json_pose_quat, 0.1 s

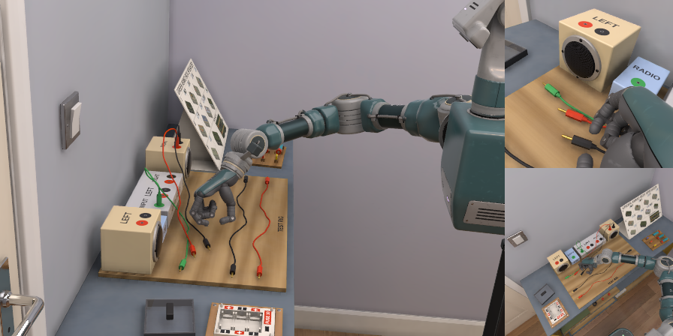R 598 -50 54, -19 44 -88, 91 41 1, 13, tips 17 27 106, 17 67 108, 6 43 74, -10 41 66, -21 39 59. Base. Camera 378 1306 776, 10 -92 -38, -99 -13 6
{"arm": {"position": [0.598, -0.050, 0.054], "rotation": [0.206, -0.525, -0.814, -0.138], "gripper": 0.013, "thumb": [0.017, 0.027, 0.106], "index": [0.017, 0.067, 0.108], "middle": [0.006, 0.043, 0.074], "ring": [-0.010, 0.041, 0.066], "little": [-0.021, 0.039, 0.059]}, "base": [0.000, 0.000, 0.000]}

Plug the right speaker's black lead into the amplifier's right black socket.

{"arm": {"position": [0.599, -0.051, 0.053], "middle": [0.006, 0.044, 0.074], "little": [-0.021, 0.040, 0.059]}}
